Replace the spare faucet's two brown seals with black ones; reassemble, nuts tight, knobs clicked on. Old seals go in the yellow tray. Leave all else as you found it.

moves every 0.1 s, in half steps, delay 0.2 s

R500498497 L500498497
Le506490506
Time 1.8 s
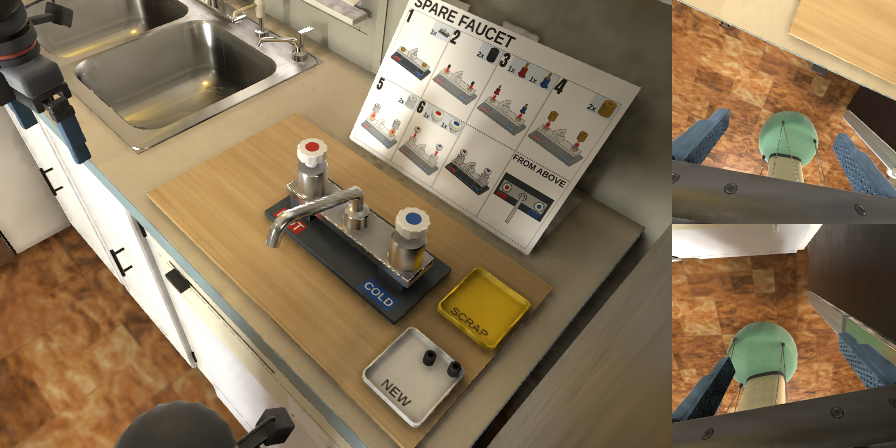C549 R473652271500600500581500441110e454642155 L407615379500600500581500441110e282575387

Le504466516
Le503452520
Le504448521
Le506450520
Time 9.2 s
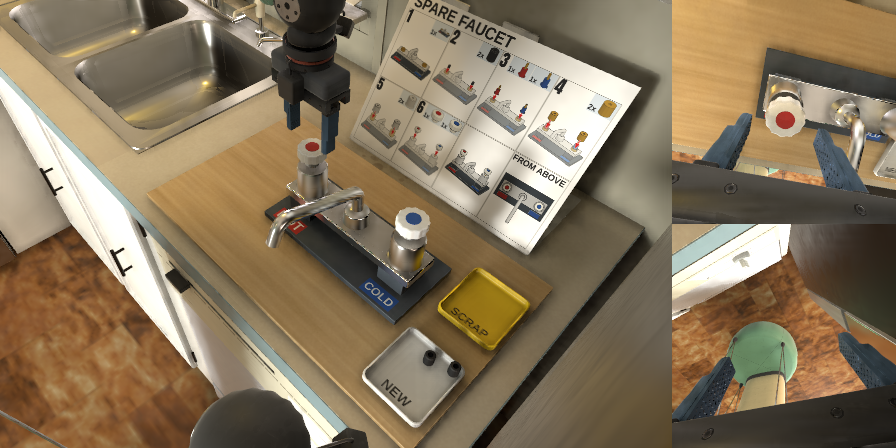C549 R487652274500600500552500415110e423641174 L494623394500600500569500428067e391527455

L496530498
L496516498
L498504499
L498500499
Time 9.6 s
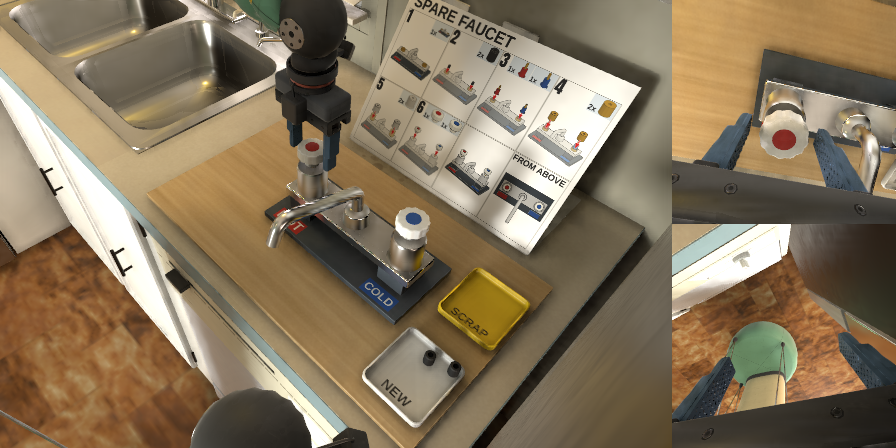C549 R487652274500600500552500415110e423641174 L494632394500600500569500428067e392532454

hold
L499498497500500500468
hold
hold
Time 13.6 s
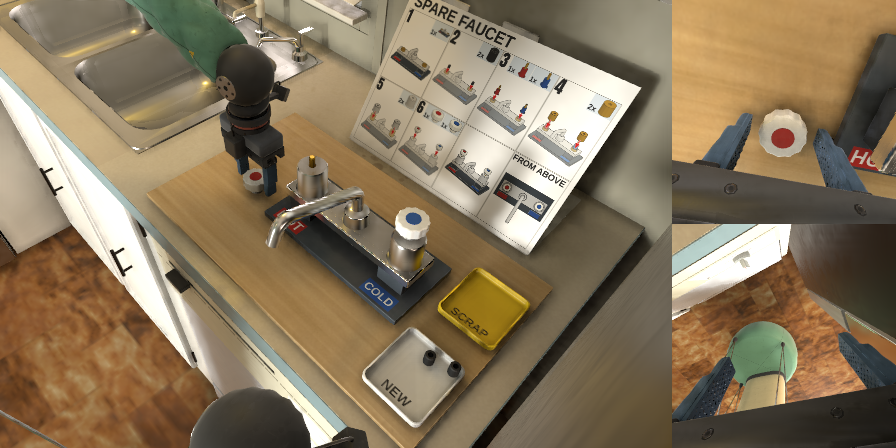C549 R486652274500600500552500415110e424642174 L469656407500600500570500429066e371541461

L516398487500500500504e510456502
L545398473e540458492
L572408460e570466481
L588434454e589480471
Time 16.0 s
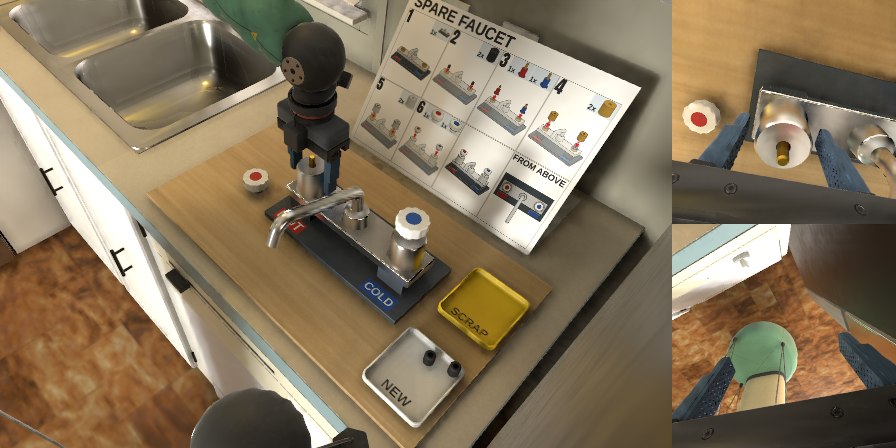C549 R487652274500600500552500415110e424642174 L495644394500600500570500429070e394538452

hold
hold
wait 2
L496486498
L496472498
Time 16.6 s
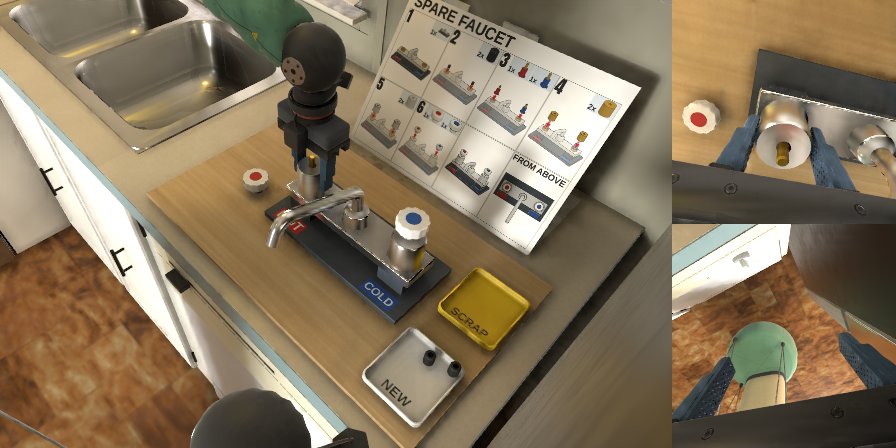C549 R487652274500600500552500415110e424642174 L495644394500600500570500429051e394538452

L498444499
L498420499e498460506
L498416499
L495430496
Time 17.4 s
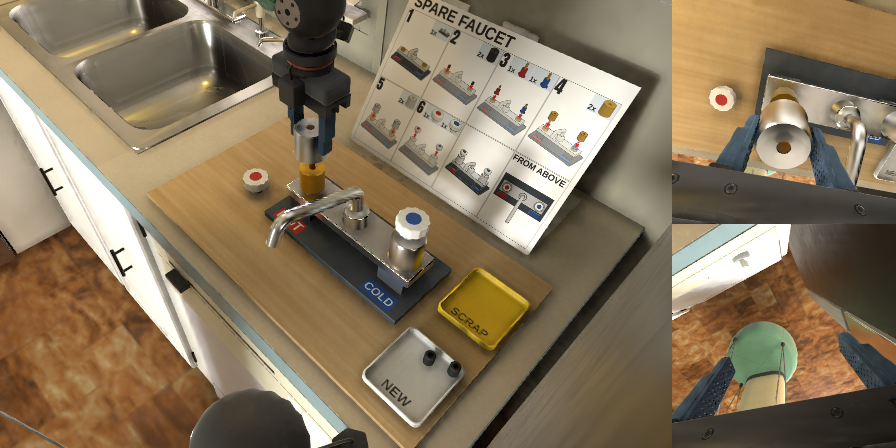C549 R486652274500600500552500415110e424642174 L493623392500600500570500429051e391527455

L429550430e501530498
L438576436e513546490
L459592457e516556487
L480594481e517556485
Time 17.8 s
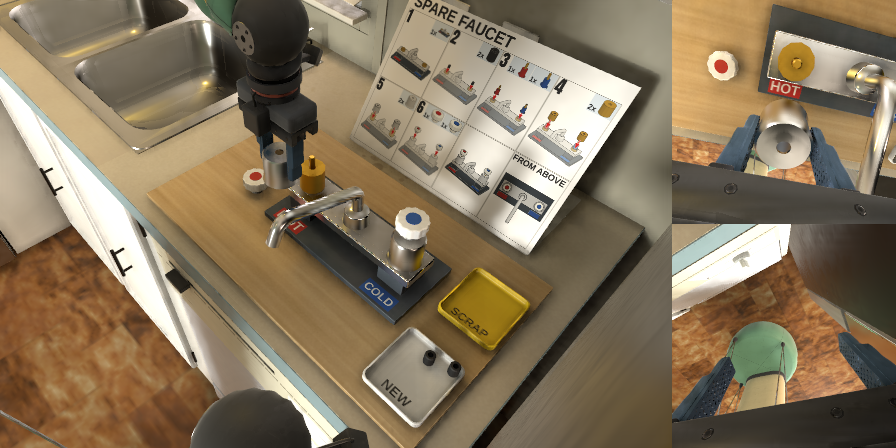C549 R486652274500600500552500415110e424642174 L481629381500600501570500429051e389530455

L491586494e514550486
L494572498
L498554499
L496536498
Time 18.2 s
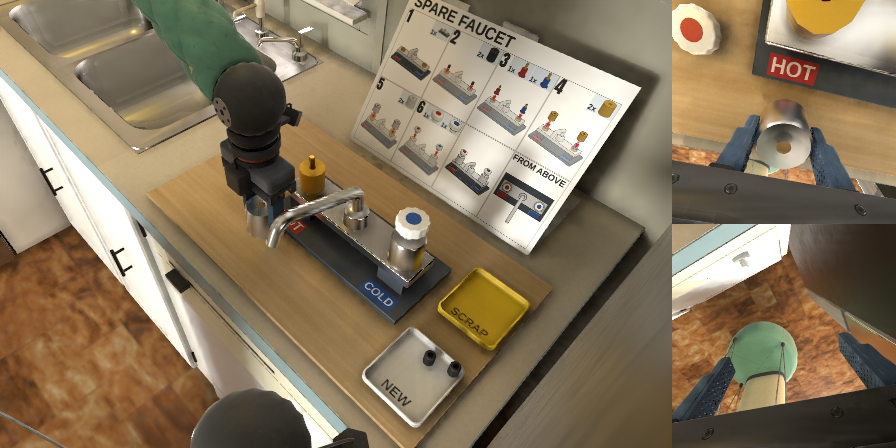C549 R487652274500600500552500415110e424642174 L476649375500600500570501429051e392541453

L496518498
L496508498500500500519
hold
hold
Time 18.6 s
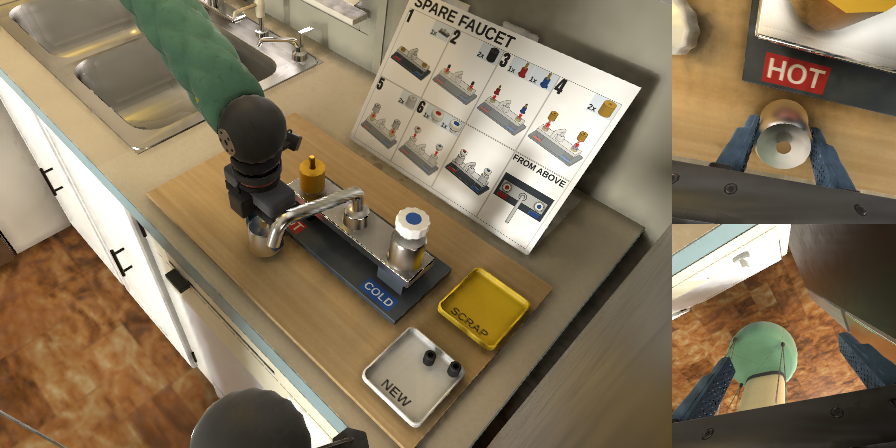C549 R487652274500600500552500415110e424642174 L475659375500600500570500429051e393547451

hold
hold
hold
L498486499
L498472499
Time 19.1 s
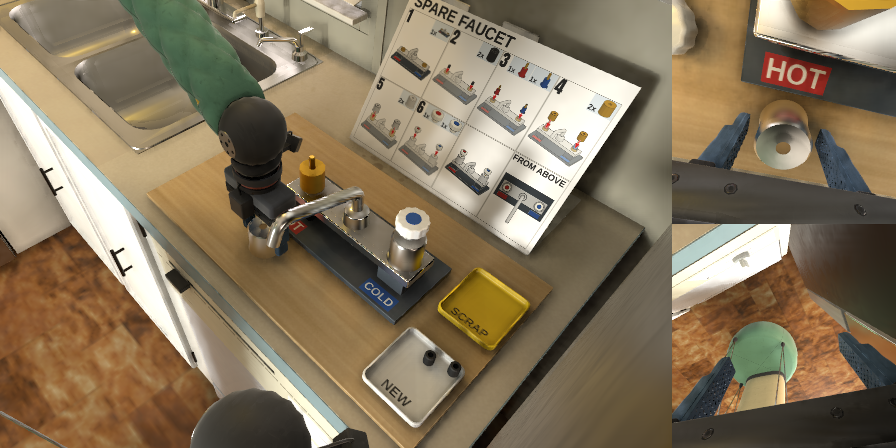C549 R487652274500600500552500415110e424642174 L476659375500600500570500429070e393547451

L498442499
L497418501500500500490
L505406509e493446512
L517410518500506500500
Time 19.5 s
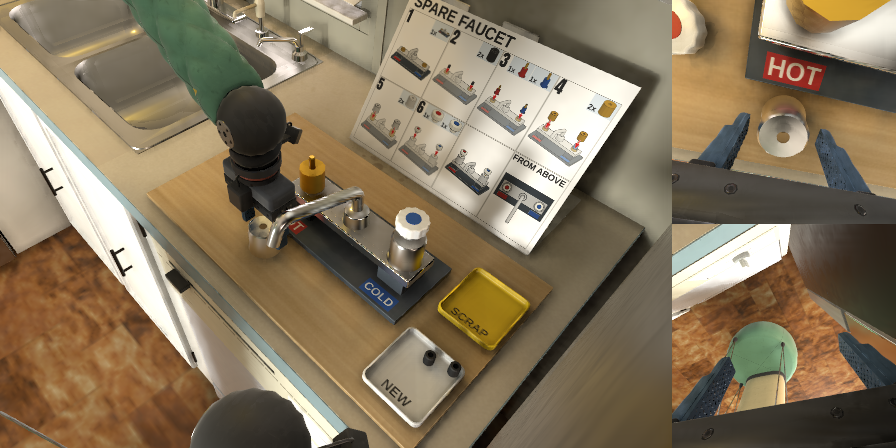C549 R487652274500600500552500415110e424642174 L476653375500600500570500429070e392544452

L533436535500536500500
L550464553500568500500
L558480560500584500500
L556490558500588500500
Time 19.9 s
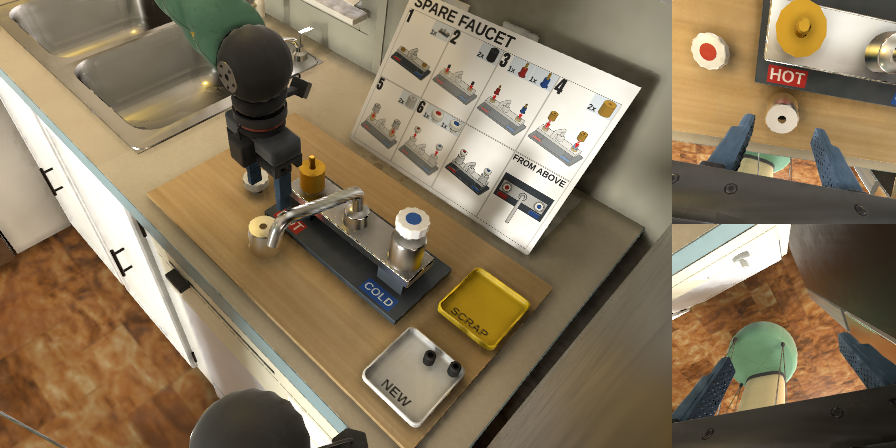C549 R486652274500600500552500415110e424642174 L480635379500600500561500421060e390533455

L548500552500578500500e527492487
L531506534502542501500
L517508518503512499500
L504506506
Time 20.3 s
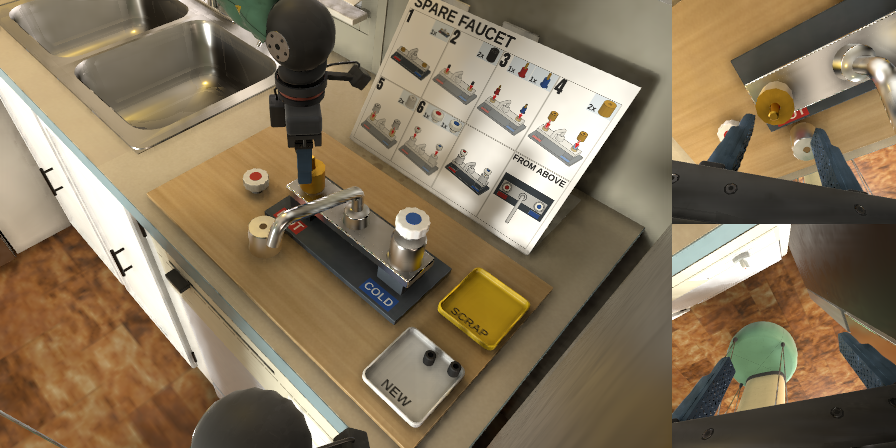C549 R487652274500600500552500415110e424642174 L492634392500600500505500400060e393529454

hold
hold
hold
L498508499
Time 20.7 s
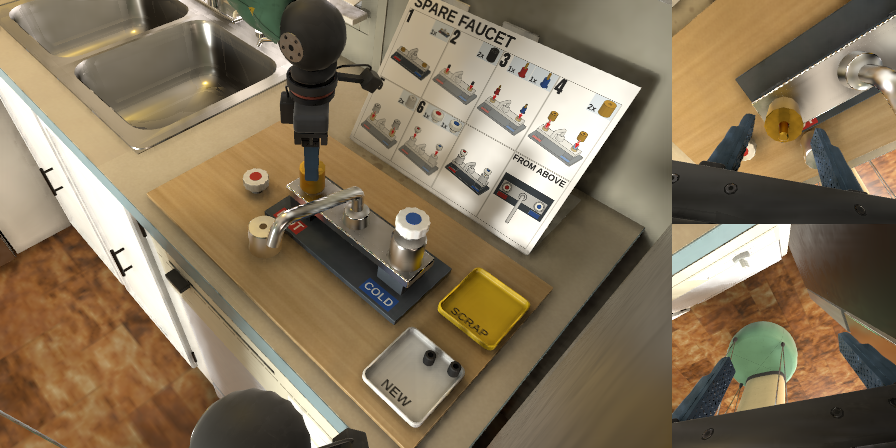C549 R486652274500600500552500415110e423641173 L494635394500600501499501400060e395529453

L498520499
L498530499
L498532499
L498524499
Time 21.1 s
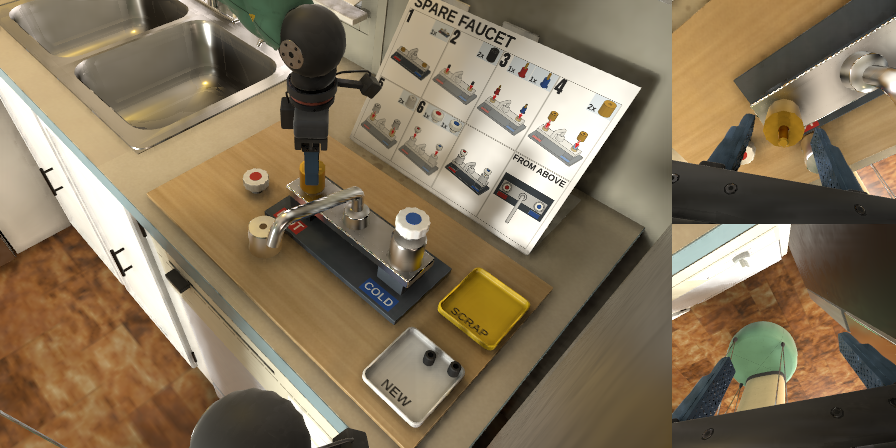C549 R487652274500600500552500415110e423641174 L495640394500600501499501400060e395532452

L498512499
L496504498
hold
hold
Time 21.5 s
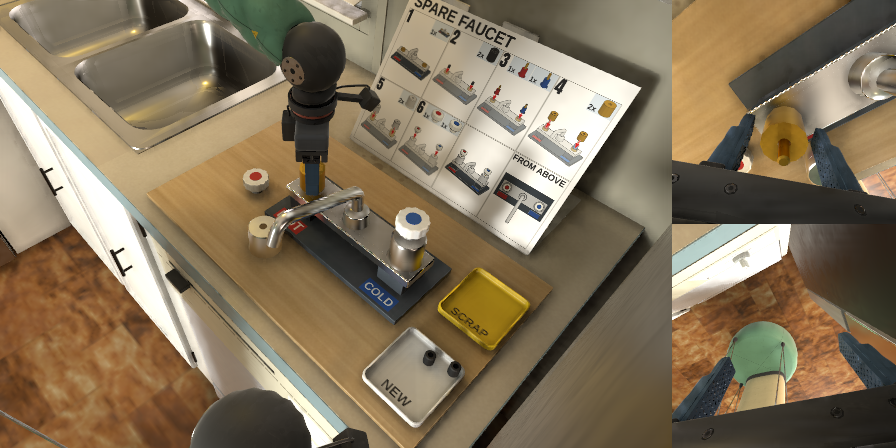C549 R487652274500600500552500415110e423641174 L495644394500600501499501400060e396534452

L498498499500500500471
hold
hold
hold
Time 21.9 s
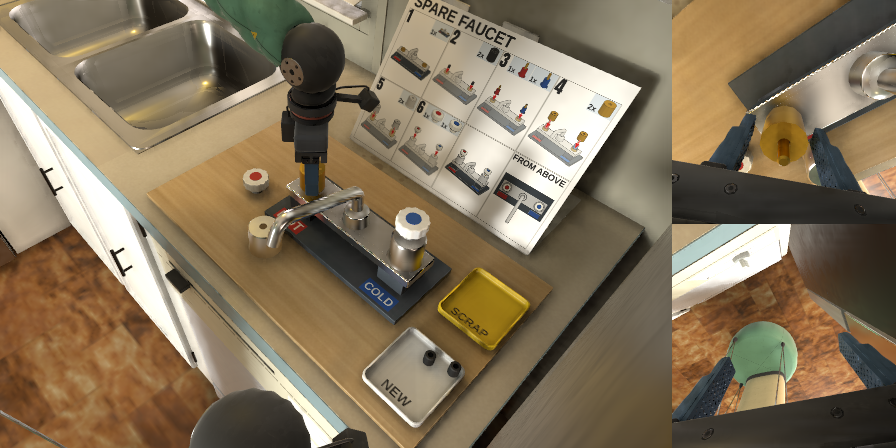C549 R487652274500600500552500415110e423641174 L494644394500600501499501400048e396534452

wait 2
L498496499498454499500
L498496499498406499500
L496496498498388499500e501518498
L496496498501388498500
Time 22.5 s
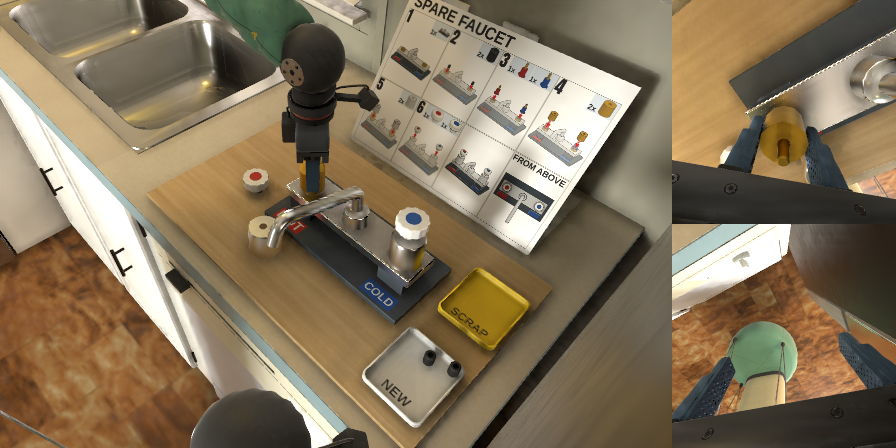C549 R487652274500600500552500415110e423641174 L495644394500600500522500403043e395536452

L496496498501388498500
L496496498498390499500
L496496498498390499500e502520496
L496496498500388500500
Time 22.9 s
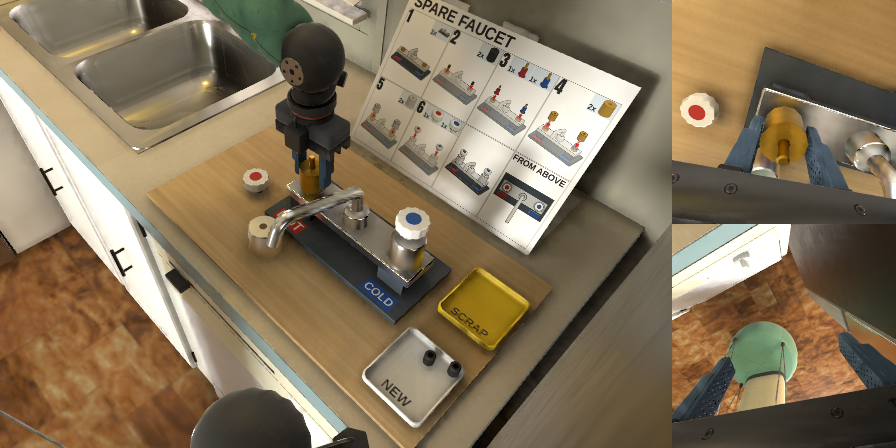C549 R487652274500600500552500415110e424642174 L494644394500600501588500452042e393539453

L499496497501388498500
L499496497501388498500
L499496497499388497500e499518497
L498496499499390497500
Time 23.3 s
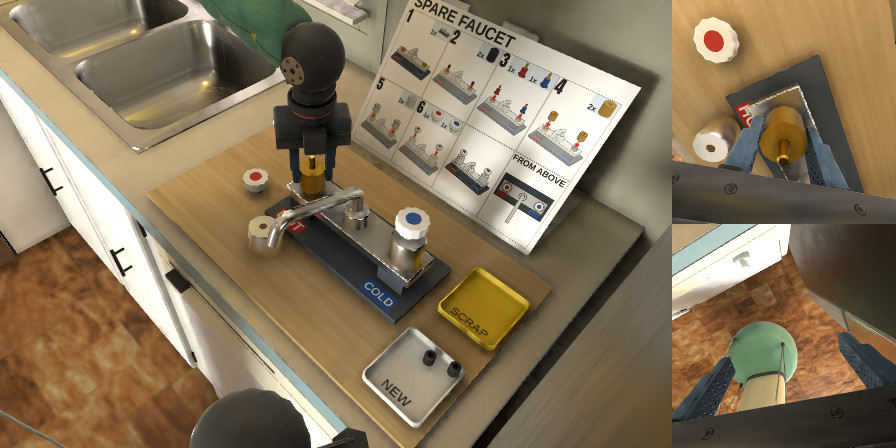C549 R487652274500600500552500415110e424642174 L494644394500600501597500523042e392541453

L498496499501388498500
L498496499500390500500
L498498499501388498500e502522494
L500498500501388498500
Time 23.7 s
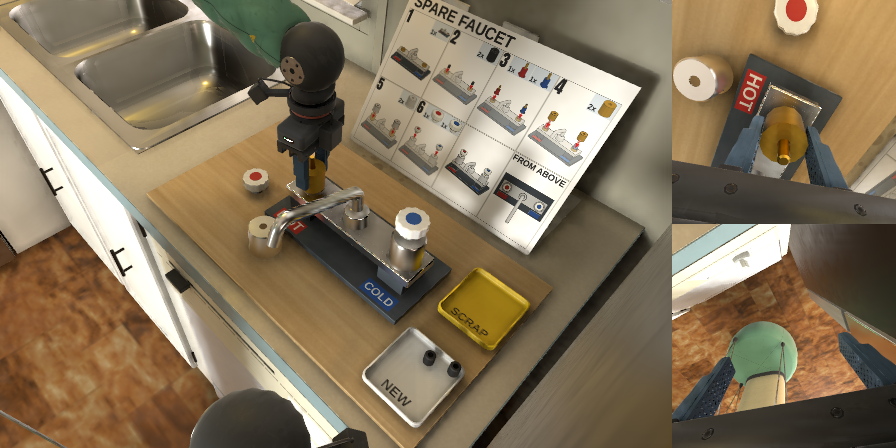C549 R487652274500600500552500415110e424642174 L494644394500600500538500593042e390547453

L500498500500388500500
L500498500500388500500
L500498500500388500500e500522494
L500498500500388500500
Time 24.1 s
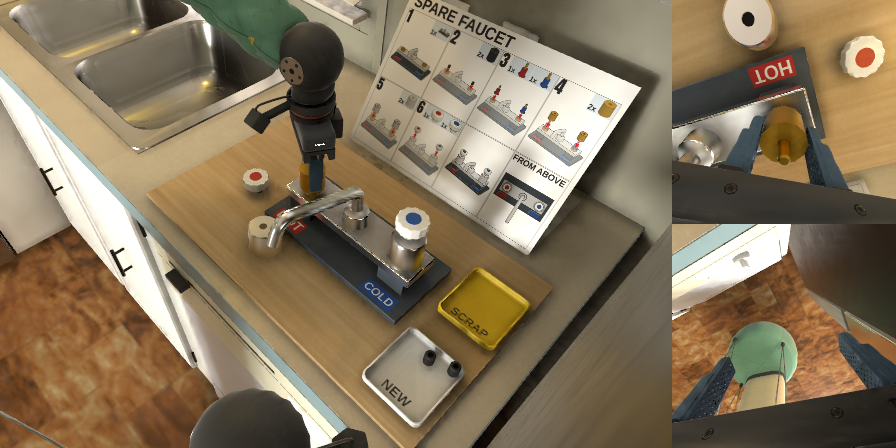C549 R486652274500600500552500415110e424642174 L494643394500600500456500590042e388551452

L499498502500388500500
L497498501500390500500
L497498501500394500510e500522494
L497496501500430500500
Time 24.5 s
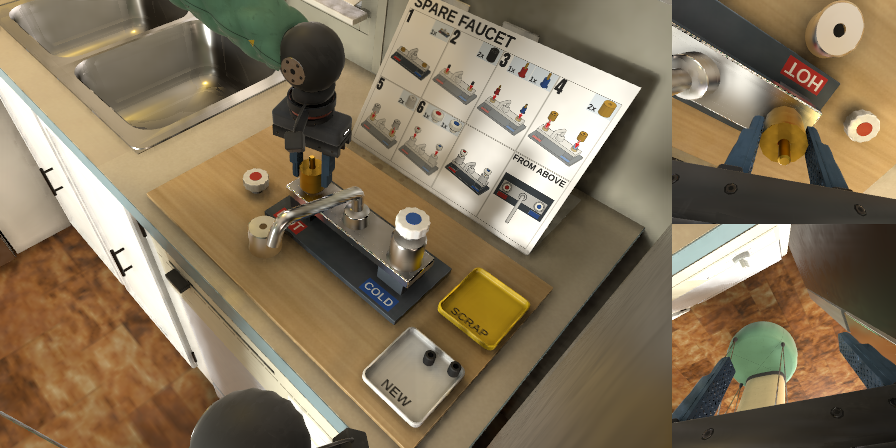C549 R487652274500600500552500415110e424642174 L494643394500600500407500536042e387555452

L497496501500472500500
hold
hold
hold
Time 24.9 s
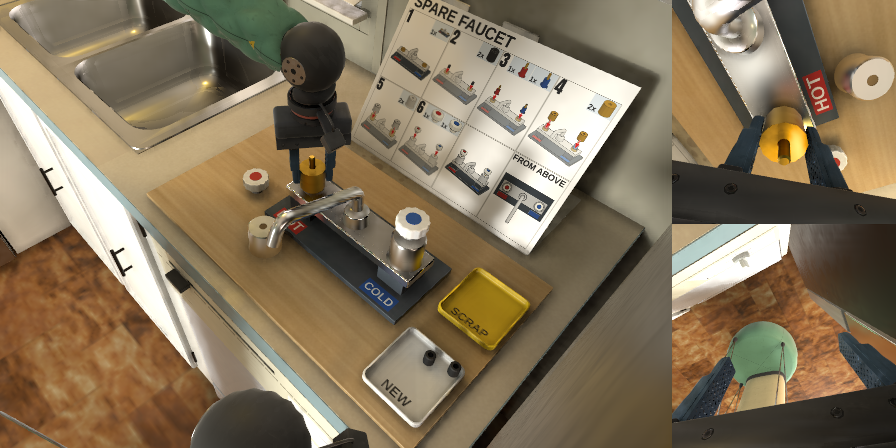C549 R487652274500600500552500415110e424642174 L494643394500600500401500485042e386557452

hold
hold
L498498499500506500500
L498498499500544500500
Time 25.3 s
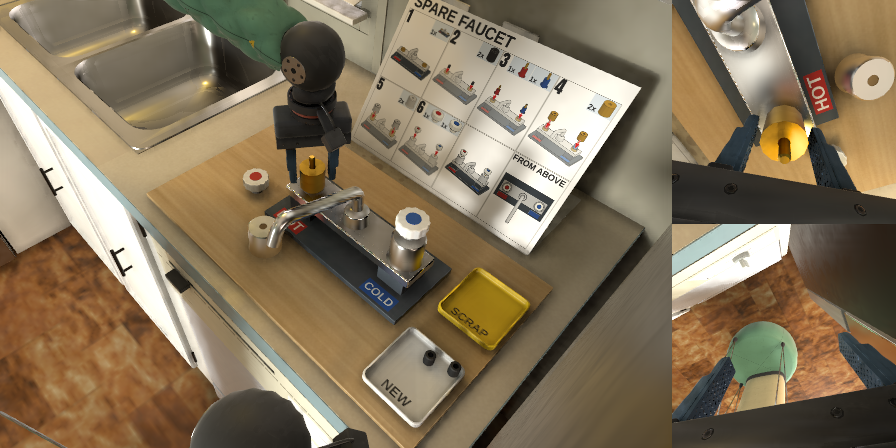C549 R487652274500600500552500415110e424642174 L494643394500600500401500485052e386557452

L499498497500586500500
L499496497501606498500
L498498499500612500500e518476499
L497498501500610500500
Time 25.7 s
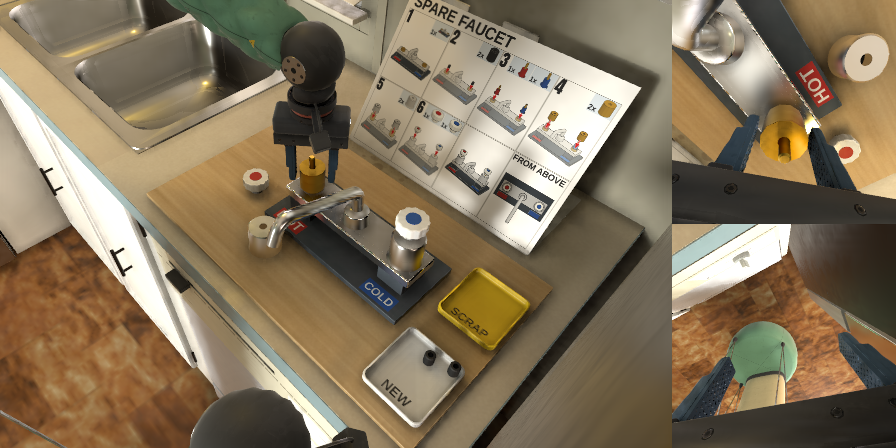C549 R487652274500600500552500415110e424642174 L494643394500600500401500517052e387556452

L498496499500610500500
L496496498500612500500
L498496499500612500500e516480498
L498498499500612500500
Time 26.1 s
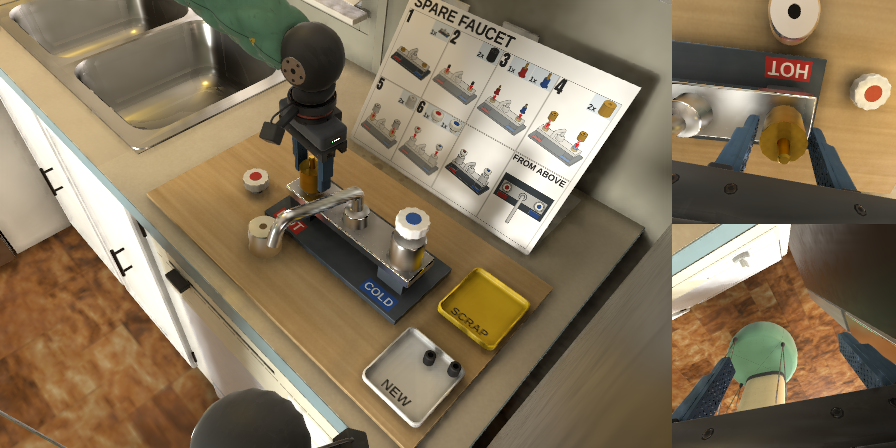C549 R487652274500600500552500415110e424642174 L494643394500600500456500590052e389550453

L498496499500610500500
L496496498500612500500e517480496
L496498498500610500500
L499496497500612500500
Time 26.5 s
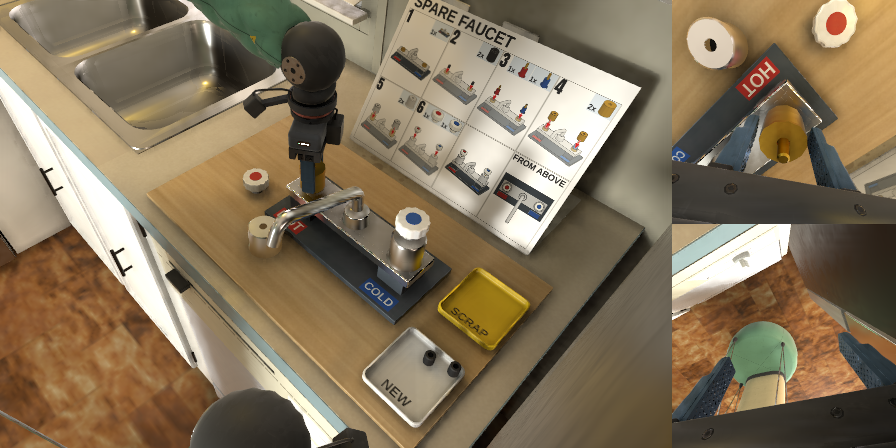C549 R487652274500600500552500415110e424642174 L495643394500600500529500596052e390546453

L498498499500612500500
L498496499500610500500
L498496499500610500500e517484494
L498496499500612500500
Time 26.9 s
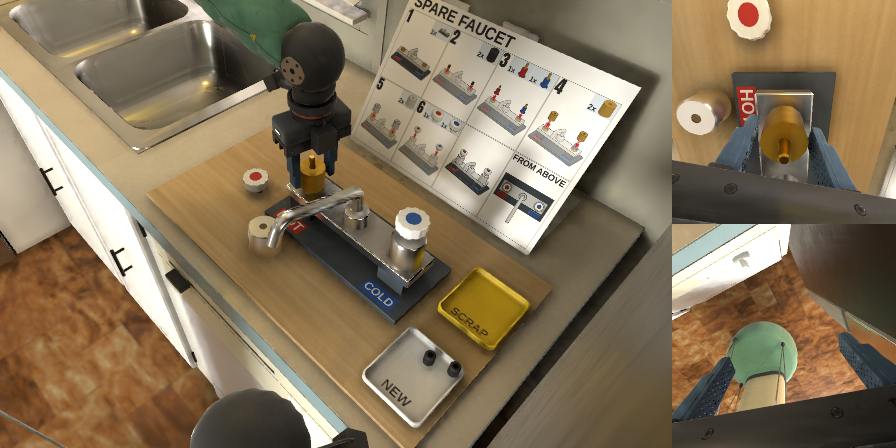C549 R487652274500600500552500415110e424642174 L494643394500600500591500542052e392542453

L498496499500612500500
L498498499500612500500
L498498499500612500500e518488492
L496498498500610500500
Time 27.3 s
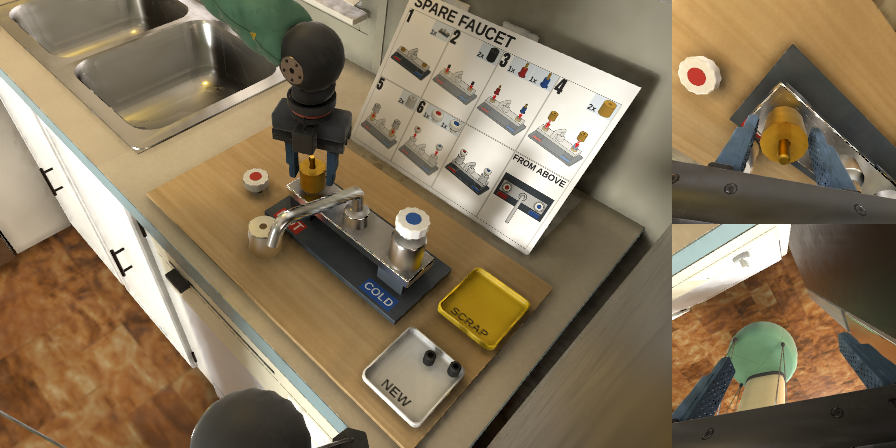C549 R487652274500600500552500415110e424642174 L494643394500600500587500451052e394538452

L498496499502610501500
L497496501502608501479
L498496499500574500500
L496498498500530500500
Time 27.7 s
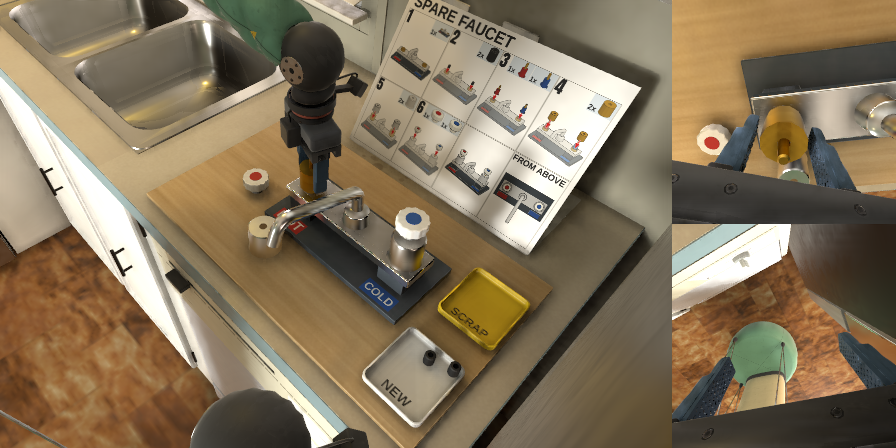C549 R487652274500600500552500415110e423642174 L494643394500600501522501402052e395535452

hold
L498498499500496500500
L498498499500462500500e511506494
L498498499500418500500
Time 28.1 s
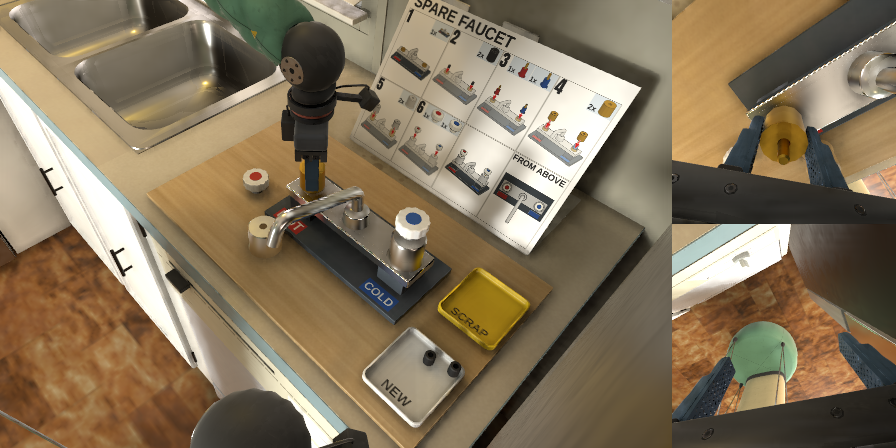C549 R487652274500600500552500415110e423642174 L494643394500600500499500400042e395534452

L498498499500394500500
L498498499498388499500
L498498499499390497500e502520496
L498498499501388498500
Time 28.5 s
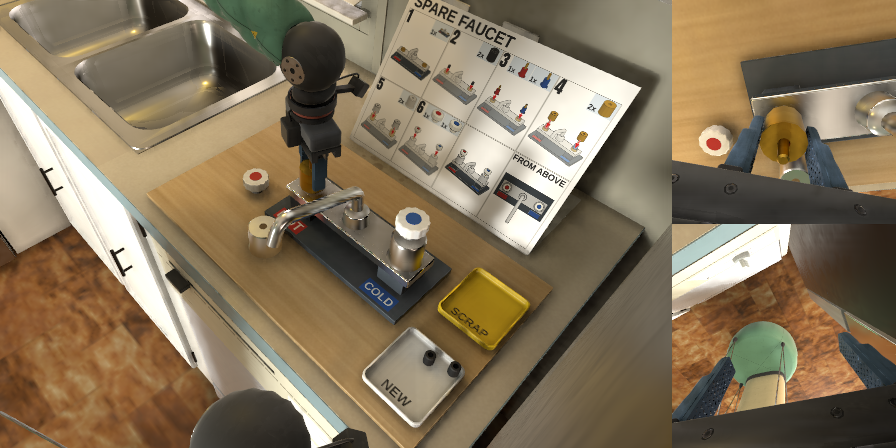C549 R487652274500600500552500415110e424642174 L494643394500600500549501413042e395536452

L498498499499390497500
L498498499499386497500e499522497
L498498499499388497500
L498498499499390497500
